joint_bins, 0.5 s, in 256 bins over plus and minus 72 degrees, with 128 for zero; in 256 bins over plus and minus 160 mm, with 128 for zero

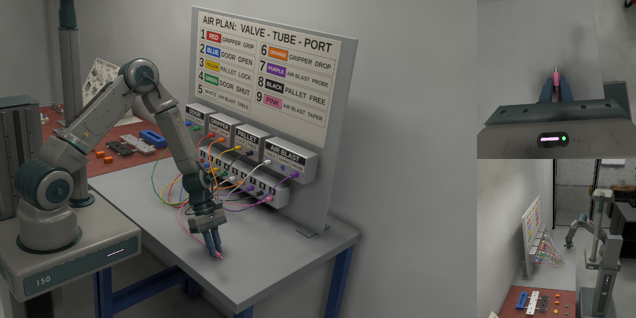R joints -100 46 -29 120 -38 16 117, 277 411 865, 50 -1 -86, -2 -100 0, 15. Torso joints 573. Base. Camera 1134 -387 1686, -65 65 -40, 68 73 8

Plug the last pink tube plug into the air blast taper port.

128 114 129 131 126 135 120 0 128 128 128 128
